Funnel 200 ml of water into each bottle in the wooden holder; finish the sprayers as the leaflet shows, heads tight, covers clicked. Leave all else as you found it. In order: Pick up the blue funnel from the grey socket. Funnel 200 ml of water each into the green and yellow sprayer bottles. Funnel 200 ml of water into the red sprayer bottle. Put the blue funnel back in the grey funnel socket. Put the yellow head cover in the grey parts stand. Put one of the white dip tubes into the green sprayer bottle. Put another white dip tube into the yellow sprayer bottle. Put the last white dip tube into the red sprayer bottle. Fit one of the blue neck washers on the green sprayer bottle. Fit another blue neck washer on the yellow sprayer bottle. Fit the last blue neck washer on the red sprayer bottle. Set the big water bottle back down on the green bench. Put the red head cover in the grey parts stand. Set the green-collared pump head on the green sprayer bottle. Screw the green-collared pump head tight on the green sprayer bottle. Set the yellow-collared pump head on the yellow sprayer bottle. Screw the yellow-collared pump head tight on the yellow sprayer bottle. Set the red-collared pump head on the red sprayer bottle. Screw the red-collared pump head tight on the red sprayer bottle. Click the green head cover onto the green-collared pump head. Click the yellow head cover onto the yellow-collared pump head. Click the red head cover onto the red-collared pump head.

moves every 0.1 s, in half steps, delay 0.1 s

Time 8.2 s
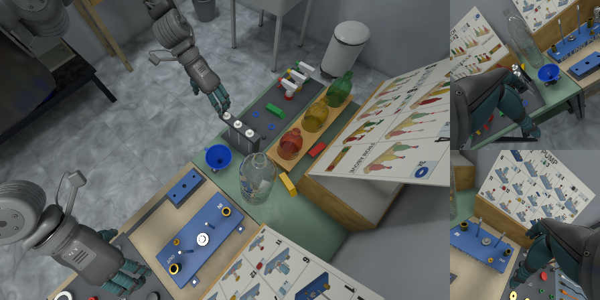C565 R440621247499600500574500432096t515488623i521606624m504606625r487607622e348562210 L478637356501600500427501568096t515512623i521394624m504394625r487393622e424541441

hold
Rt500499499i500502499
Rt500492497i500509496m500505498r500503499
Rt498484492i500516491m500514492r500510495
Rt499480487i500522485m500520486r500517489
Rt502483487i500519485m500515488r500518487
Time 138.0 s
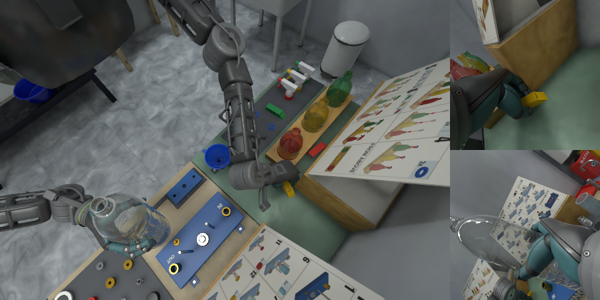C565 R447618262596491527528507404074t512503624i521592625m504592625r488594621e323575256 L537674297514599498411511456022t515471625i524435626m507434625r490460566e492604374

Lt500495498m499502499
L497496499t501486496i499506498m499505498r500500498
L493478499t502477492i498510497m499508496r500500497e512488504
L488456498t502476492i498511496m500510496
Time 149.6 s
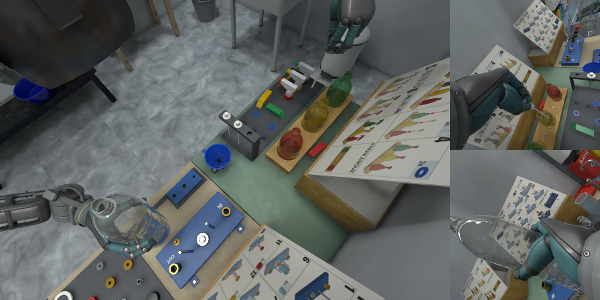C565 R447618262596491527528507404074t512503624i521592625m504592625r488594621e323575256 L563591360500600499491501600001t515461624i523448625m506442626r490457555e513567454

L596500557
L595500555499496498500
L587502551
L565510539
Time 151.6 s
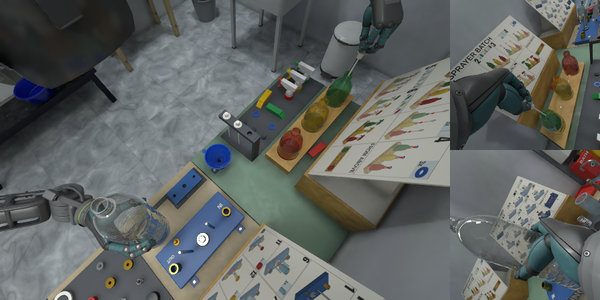C565 R447618262596491527528507404074t512503624i521592625m504592625r488594621e323575256 L590617376503600493488507599002t515462624i523448625m506442626r490457555e514574452

L500560500
L500544500
L501536497
L499534498
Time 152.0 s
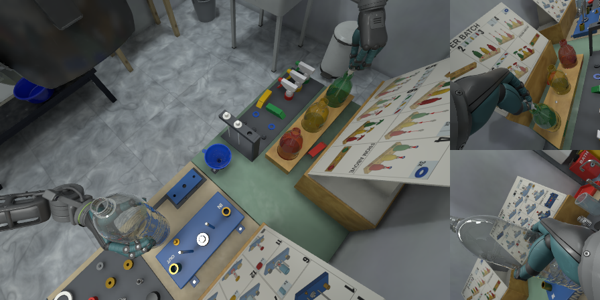C565 R447618262596491527528507404074t512503624i521592625m504592625r488594621e323575256 L590629376503600493487507599002t515462624i523448625m506442626r490457555e513577451

L499520498
hold
hold
hold
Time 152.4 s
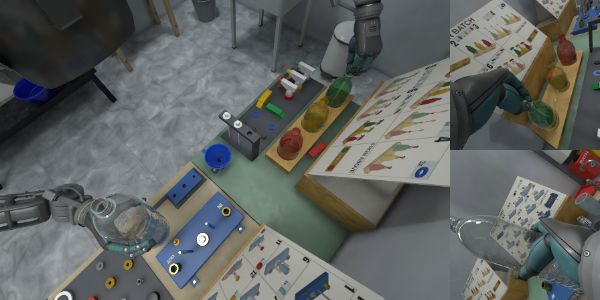C565 R447618262596491527528507404074t512503624i521592625m504592625r488594621e323575256 L590632376503600493487507599002t515462624i523448625m506442626r490457555e513578451

hold
Lt499495499i500501500m500505498
L500498500t499500500i500501500m500501500
Lt500502500i500498500m500498500
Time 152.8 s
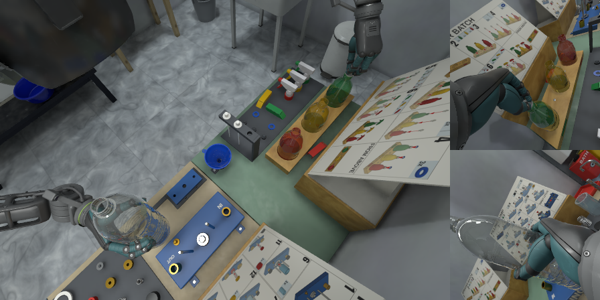C565 R447618262596491527528507404074t512503624i521592625m504592625r488594621e323575256 L590632376503600493487507599002t515463625i524448625m506442626r490457555e513578451

L500492500t500504500i500495500m500496500
L500476500t500510499i501486500m500490499r500501503
L497458497t500513499i500481500m500486499r500502506
L471458486500502500500t501509499i500487500m500492499r500503507
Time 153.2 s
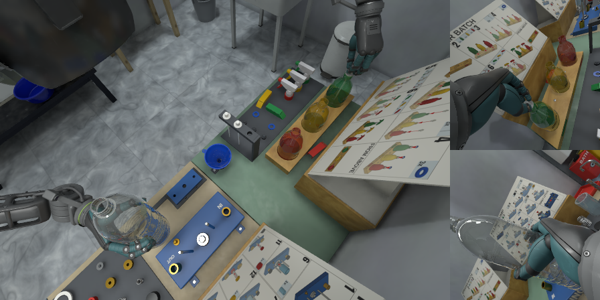C565 R447618262596491527528507404074t512503624i521592625m504592625r488594621e323575256 L590629376503600493487507599017t514469624i524440625m506435626r490458557e513577452

L440470472t501504500m500498500r500502506
Rt501524499i501486501 L414486461503502501500r500501505
L405496456503502501500
L402500453503504501500
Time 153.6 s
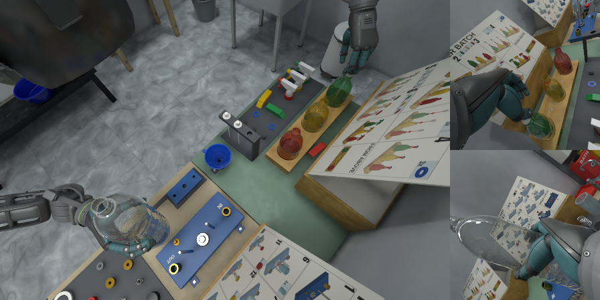C565 R447618262596491527528507404074t512503624i521592625m504592625r488594621e323575256 L577624370503600494489506599030t515476624i524430625m506430625r490460565e510574459

L401500456
L400500454501504502500
L401500456
L400500454501504504500
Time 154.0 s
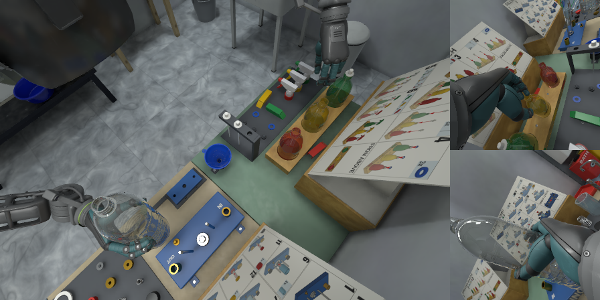C565 R447618262596491527528507404074t512503624i521592625m504592625r488595621e323575256 L556624361503600495491505599030t515476624i524430625m506430625r490460566e508573463

L401500456e502492499
Rt503523499r500496501 L400500454503504501500
L402498455
L400502454503504501500
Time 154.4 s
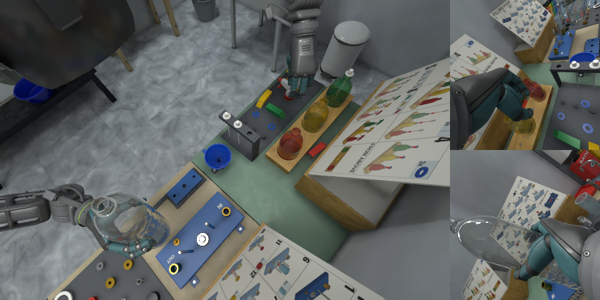C565 R447618262596491527528507404074t512503624i521592625m504592625r488595622e323575256 L538624353502600497493503600030t515475624i524430625m506430625r490460566e508572463

Rr500498500 L400500454
L400500454503504501500
L402500455
L405506456503502501500
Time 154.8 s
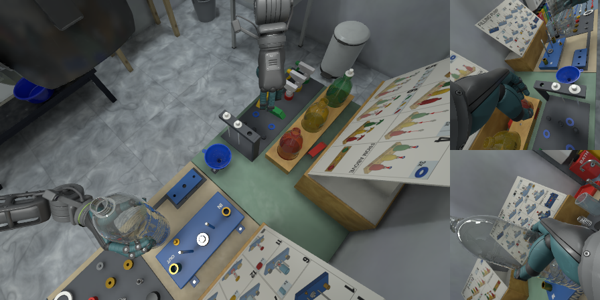C565 R447618262596491527528507404074t512503624i521592625m504592625r488595622e323575256 L515624342501600499495501600030t515475624i524430625m506430625r490460566e512575456

L415512460501502502500
L445526475501502502500
L474536489
L492528497
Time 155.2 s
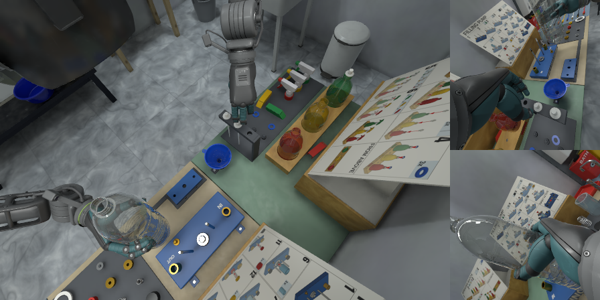C565 R447618262596491527528507404074t512503624i521592625m504592625r488595622e323575256 L501628335500600500496500600030t515475624i524430625m506430625r490460566e514579449

hold
hold
hold
L502512499t500496500i500503500m500505500
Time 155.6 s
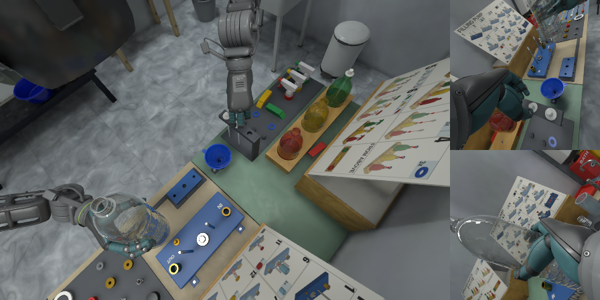C565 R447618262596491527528507404074t512503624i521592625m504592625r488595622e322575256 L500630335500600500496500600030t515475624i524430625m506430625r490460566e514580449

L502526499
L500534500t500496500i500503501m500505500
L500528500t500496500i500503500m500505500
L500518500i500504500m500505500
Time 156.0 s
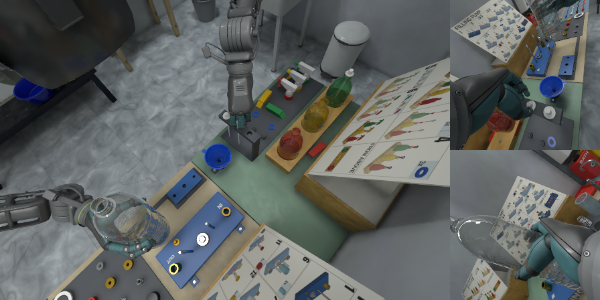C565 R447618262596491527528507404074t512503624i521592625m504592625r488595622e322575256 L500635335500600500496500600022t515471624i524433625m506436625r490460566e513581449

Lt500497500i500505500m500505500
Lt500497500i500504500m500505500
Lt500496500i500505500m500505500
Rt503524499i499486500 Li500505500m500505500
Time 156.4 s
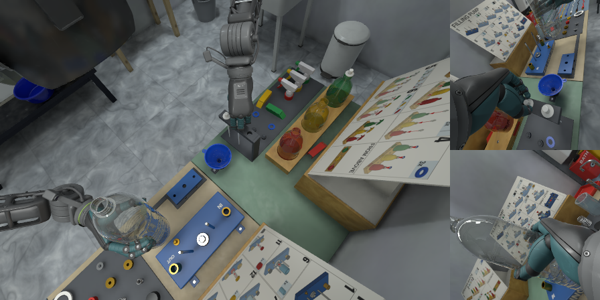C565 R447618262596491527528507404074t512503624i521592625m504592625r488595622e322575256 L500637335500600500496500600013t516468624i524439625m506442626r490460566e513582449

Lt499496500i500505500m500505500
Lt499500500i500505500m500501500
Li500505500m500500499
Lt500501500i500505500
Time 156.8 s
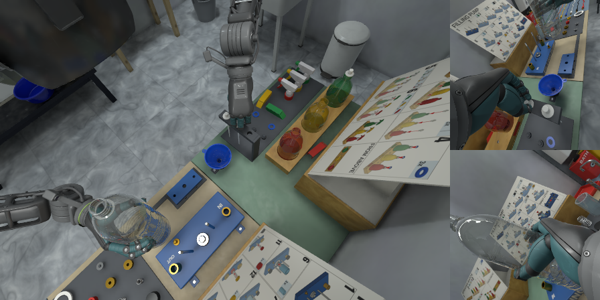C565 R447618262596491527528507404074t513503624i520592625m504592625r488595622e322575256 L500636335500600500496500600007t515466625i524444625m506445626r490460566e513582449

L499496498t500497499i500501499m500503499
L500478500t501492498i499501499m500505499r500500499
L500454500t501488497i499502499m500506498r500500497
L500426500i499503499e504472500
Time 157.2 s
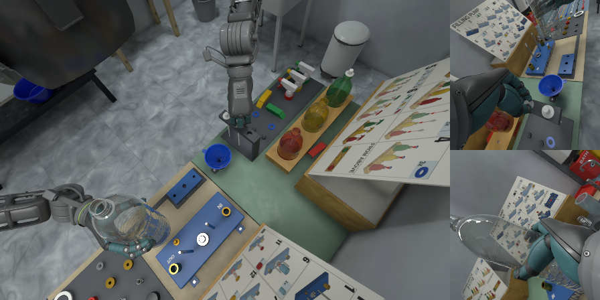C565 R447618262596491527528507404074t513503624i520592625m504592625r488595622e322575256 L500634335500600500496500600005t516465624i524446625m506445626r490460565e514580449

L499406498i499505498m499506497r500500497e507466495
L502394499r500500497e507464495
L502392499
L502388499t499491497r500499497
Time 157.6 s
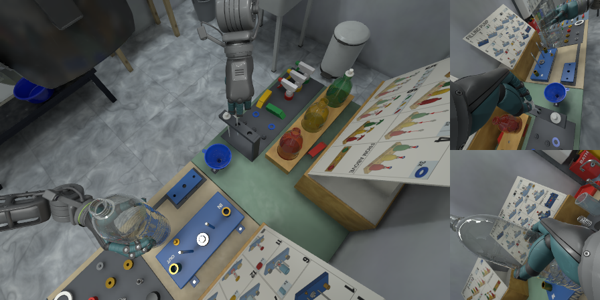C565 R447618262596491527528507404074t513503624i520592625m504592625r488595622e323575256 L500617335500600499496501600003t516464624i524446625m506446626r490460562e515575449

L507392501
L535410506500502500500r500499497
L565436513
L590466520501502502500
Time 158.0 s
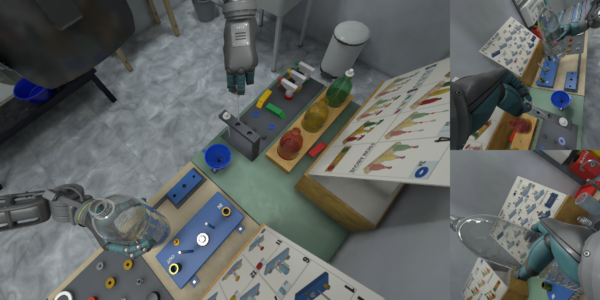C565 R447618262596491527528507404074t513503624i520592625m504592625r488595622e323575256 L505594336500600499497501600003t516464624i524447625m506446626r490459558e516569448

L602486524501504502500r500499499
Rt501523500i501486501 L607500524t499491497
L608502524499502498500t499489496m500507497r500499499
L608502524499504498500t499488496i498505498r500499499e500498500
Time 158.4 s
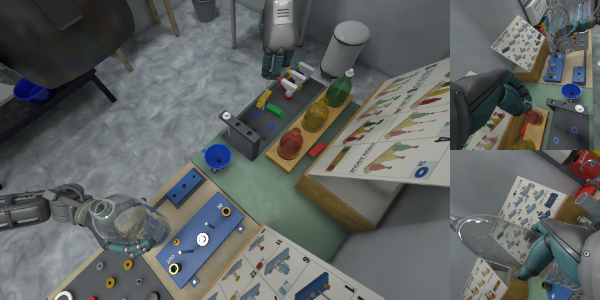C565 R447618262596491527528507404074t513503624i521592625m504592625r488595622e323575256 L525591341499600500499500600003t516464624i524447625m506446626r490458557e515569451

L608500524t499487496e503496492
L608500524502502499500m500508496e506500483
L607500524502502499500i499506498e508500477
L601500522500504500500
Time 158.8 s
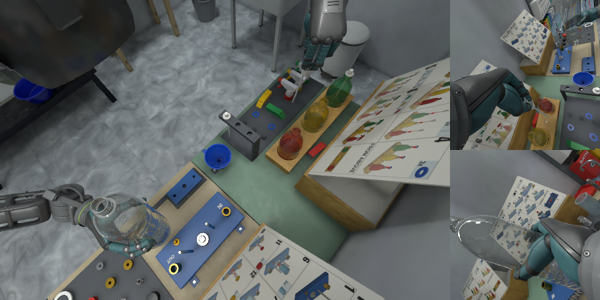C565 R447618262596491527528507404074t512503624i521592625m504592625r488595622e323574256 L547591346499600500501500600002t516463624i523446625m506446626r490457556e516569448

L594502521
L571510515499502498500
L544518508
L519516505
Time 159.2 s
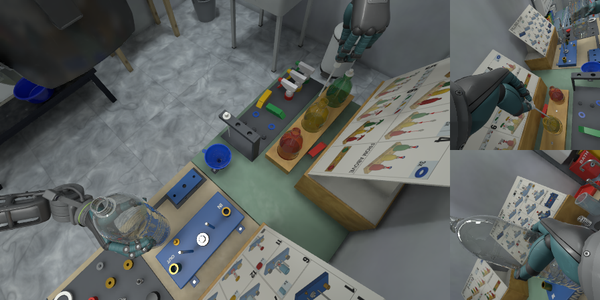C565 R447618262596491527528507404074t512503624i521592625m504592625r488595622e323575256 L564593350499600499503501600002t516463624i524447625m506446626r490457556e517570443

Lt498492497i499503499m500506497
Rt503524499
hold
hold
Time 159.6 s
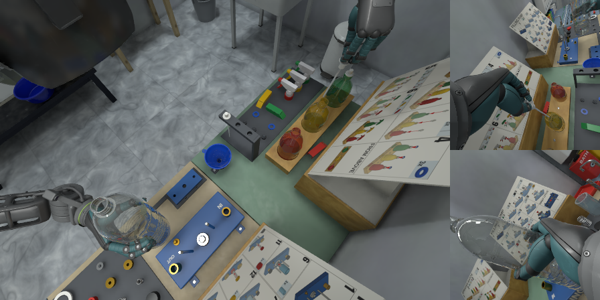C565 R447618262596491527528507404074t512503624i521592625m504592625r488595622e323575256 L566594351500600499503501600003t515464624i524447625m507445626r490457556e517570443

L502504499499500496500
L502510499496500495500
L500524500496500495500
L500536500
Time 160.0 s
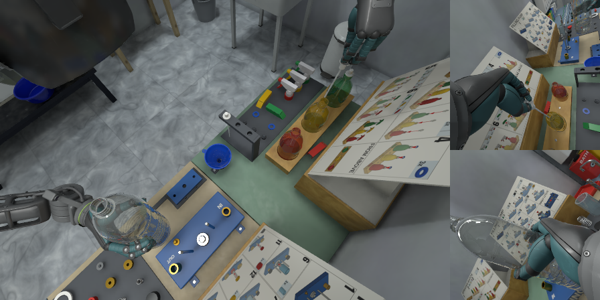C565 R447618262596491527528507404074t512503624i521592625m504592625r488595622e323575256 L566595350502600498503502600003t515464624i524447625m507445626r490457556e517571444

L501550502
L500560500
L500580500
L500594500
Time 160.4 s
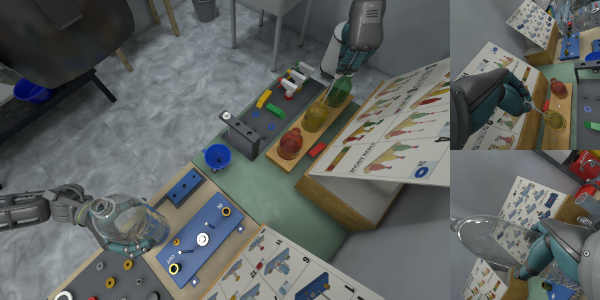C565 R447618262596491527528507404074t512503624i521592625m504592625r488595622e323575256 L566605351503600497503502600003t515464624i524447625m507445626r490457556e516573446

L500594500498500501500e496520506
L500580500
L500560500
L500546500
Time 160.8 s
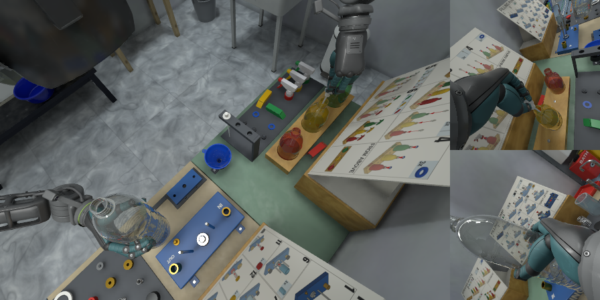C565 R447618262596491527528507404074t512503624i521592625m504592625r488595622e323575256 L566624351502600497503503600003t515464624i524447625m507445626r490457556e515578447

L500536500
L502534499
L500520500
L500508500
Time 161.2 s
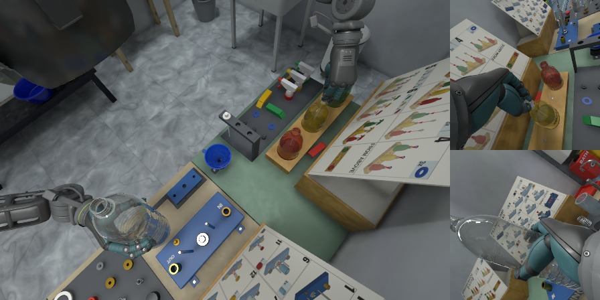C565 R447618262596491527528507404074t512503624i521592625m504592625r488595622e323575256 L566631351502600497503503600003t515464624i524447625m507445626r490457556e514580447

hold
hold
Lt500495499i500501500m500503499
L499498498t501500500i500501500m500501500
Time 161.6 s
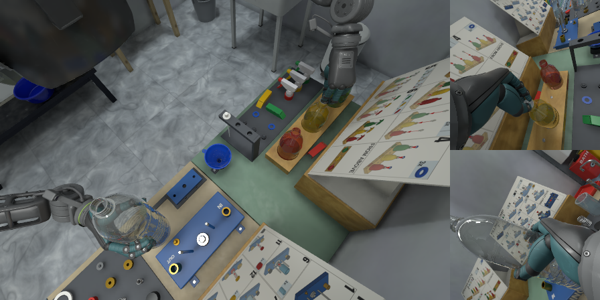C565 R447618262596491527528507404074t512503624i521592625m504592625r488595622e323575256 L566632351502600497503503600003t515464624i524447625m507445626r490457556e514581447

L500496500t500502500i500498500m500498500
L500492500t499504500i500496500m500496500
L500476500t499510500i501487500m500487499r500501502
L495460498t499513500i500484500m500484499r500501505
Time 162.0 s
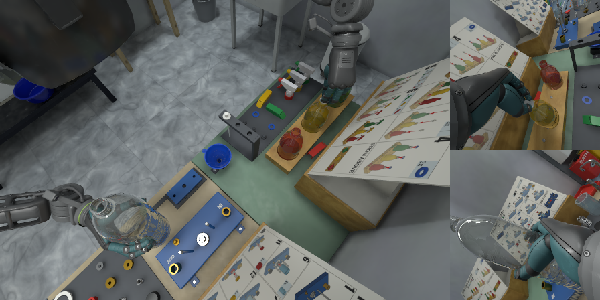C565 R447618262596491527528507404074t512503624i521592625m504592625r488595622e323575256 L566631351502600497503503600008t515467624i524445625m507443626r490457556e514580447

L468458495t500507500i500488500m500489499r500501505
L435468494503498501500i499495500m500496500r500501505
L408484491r500501505
L397496489501498502500m499501500r500501505
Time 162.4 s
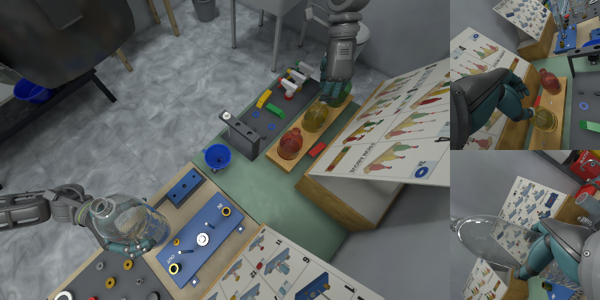C565 R447618262596491527528507404074t512503624i521592625m504592625r488595622e323575256 L558624350502600498502502600032t515476624i524430625m507429625r490459562e513577452

L392502489501498502500
L392502489501496502500
L392502489501496502500
L392500489e492490518
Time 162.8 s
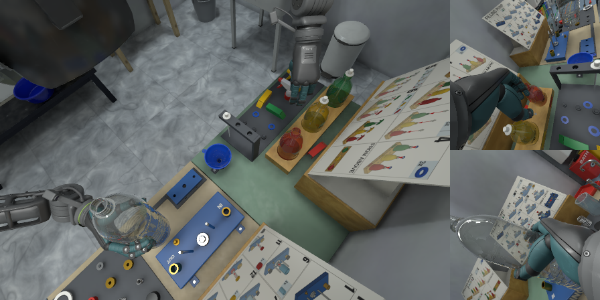C565 R447618262596491527528507404074t512503624i521592625m504592625r488595622e323575256 L536624348502600498500502600031t515476624i524430625m506430625r490459566e510575459

L390500490501498502500e496490510
L392500489501498502500e499492503
L392502489503498501500e502502499
L392500489503496501500
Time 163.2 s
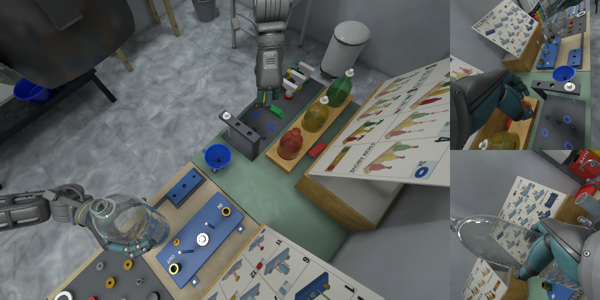C565 R447618262596491527528507404074t512503624i521592625m504592625r488595622e323575256 L514624345502600499498501600031t515476624i524430625m506430625r490459566e510574460

L397506489
L408514491501498502500
L439528494
L471534498
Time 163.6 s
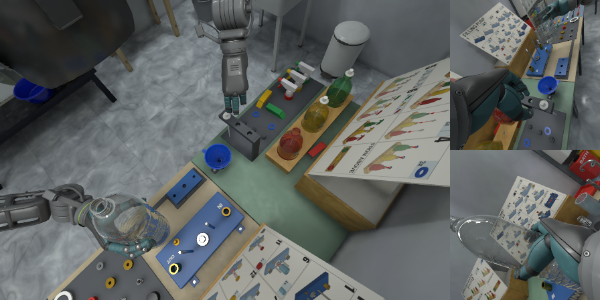C565 R447618262596491527528507404074t512503624i521592625m504592625r488595622e323575256 L493626344501600500496500600031t515476624i524430625m506430625r490459566e511577456

L493524499
L500510500
L502502499
hold
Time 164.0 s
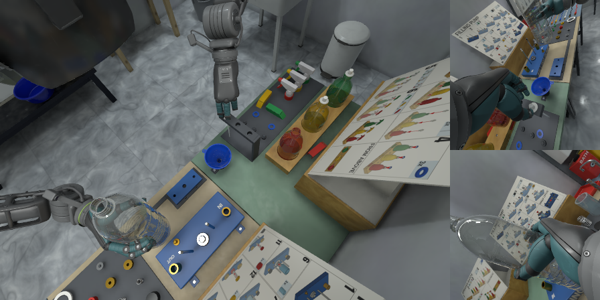C565 R447618262596491527528507404074t512503624i521592625m504592625r488595622e323575256 L492630343501600500496500600031t515476624i524430625m506430625r490459566e511579456

L500502500t500495500i500505500m500505500
L500512500501498502500
L499526498499498503500t500495500i500506500m500505500
L499532498t500495500i500506500m500505500
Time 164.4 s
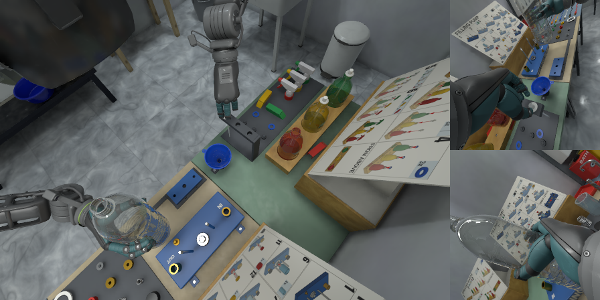C565 R447618262596491527528507404074t512503624i521592625m504592625r488595622e323575256 L492631343500600500496500600024t515473624i524434626m506434625r490459566e511579456

L498530501t500496500i500506500m500505500
L500518500t500496500i500506500m500505500
Lt500496500i500506500m500505500
Lt500496500i500506500m500505500
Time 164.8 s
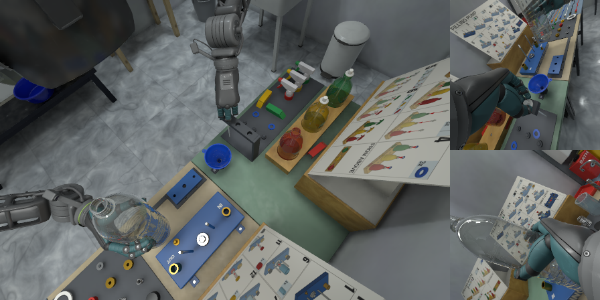C565 R447618262596491527528507404074t512503624i521592625m504592625r488595622e323575256 L491637343500600500496500600012t515467624i524441626m506440625r490459566e511581456

Lt500495500i500506500m500505500
Lt500495500i500506500m500505500
Lt500496499i499502499m500502499
Lt501491496i499503497m500504497r500500498
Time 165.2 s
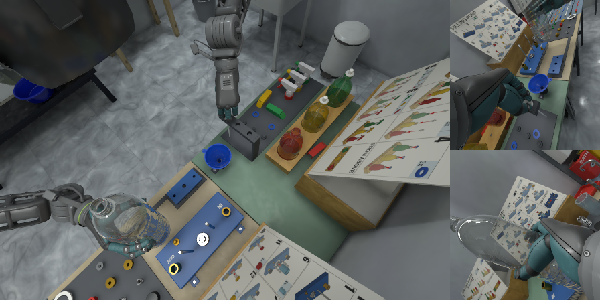C565 R447618262596491527528507404074t512503624i521592625m504592625r488595622e323575256 L492637343500600500496500600005t515465625i524447626m506444626r490459566e511581456

L500500500t501485494i498505497m500506496r500500497
hold
L500496500m500508496r500500497
L500476500t500488496r500500497
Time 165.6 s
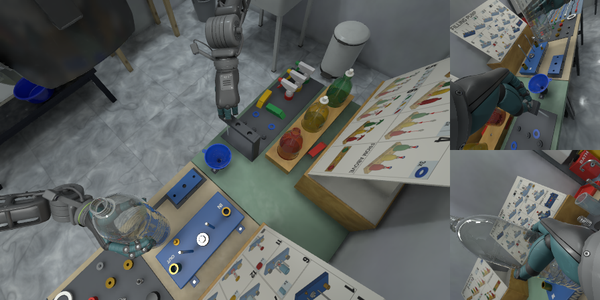C565 R447618262596491527528507404074t512503624i521592625m504592625r488595622e323575256 L491637343500600500496500600002t516462624i523448625m506443625r490459563e511581456

L500452500
L502424499r500500497
L502404499
L501392497
